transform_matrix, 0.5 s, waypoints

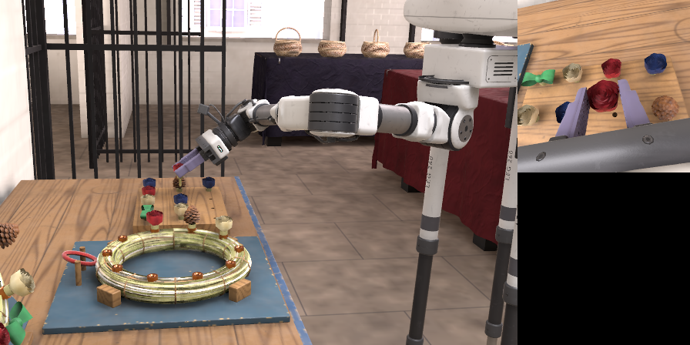R 782 -286 103, 82 -10 -57, -12 -99 0, 36. Base. Camera 1174 1117 482, -38 -89 -26, -92 39 2
matrix: 0.566 -0.123 0.815 0.782 -0.067 -0.992 -0.103 -0.286 0.822 0.004 -0.570 0.103; gripper: 0.036
base: 0.000 0.000 0.000

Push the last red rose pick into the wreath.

matrix: 0.567 -0.123 0.815 0.793 -0.067 -0.992 -0.103 -0.193 0.821 0.004 -0.570 0.171; gripper: 0.033
